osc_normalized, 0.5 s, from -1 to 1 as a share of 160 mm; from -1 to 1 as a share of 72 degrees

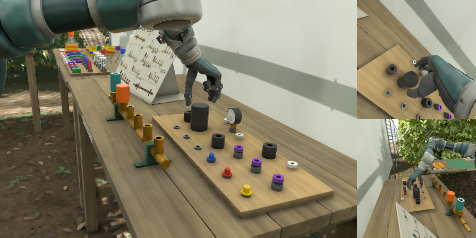R 601 -81 109, 0 -1 -100, 100 6 0, 71, tips 15 4 124, 24 90 126, 7 89 125, -10 40 66, -22 39 60. Base. Camera 94 -815 369, 48 81 -34, 87 -49 4

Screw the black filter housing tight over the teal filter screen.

[-0.006, 0.001, -0.059, 0.000, 0.000, 0.000, -0.27, 0.000, 0.031, 0.000, 0.000, -0.026, 0.000, 0.000, -0.034, 0.002, 0.000, 0.000, 0.000, 0.000, 0.000, 0.000, 0.000, 0.000, 0.000]
